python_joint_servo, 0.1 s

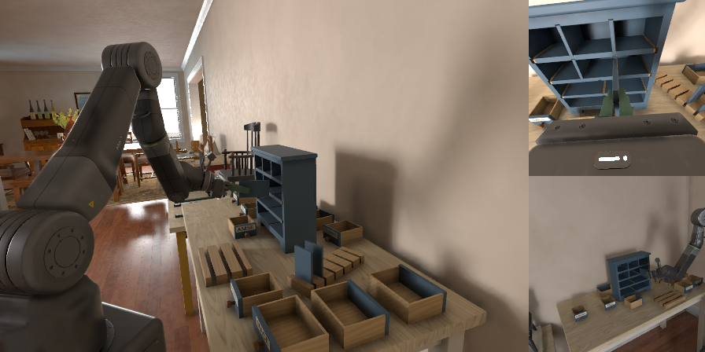R joints -102 53 96 -105 58 147, 97 636 994, 71 62 -33, 65 -76 1, 7. Torso joints 488. Base. Camera 533 -231 1252, -38 90 -21, 93 38 -4
arm.servo_j([-1.778, 0.918, 1.673, -1.825, 1.021, 2.570])
arm.gripper.move(0.007)
torso.move(0.488)
base.move(0.000, 0.000, 0.000)

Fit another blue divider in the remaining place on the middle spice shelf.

arm.servo_j([-1.769, 0.923, 1.664, -1.831, 1.016, 2.567])
arm.gripper.move(0.000)
